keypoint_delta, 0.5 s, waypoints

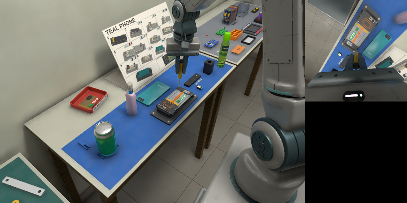R 104 499 735, 0 100 0, -100 0 -3, 14. Base. Camera 1359, 0 67 75, 100 0 0

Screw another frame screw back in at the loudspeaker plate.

R500508500486499499514499500 B500500500
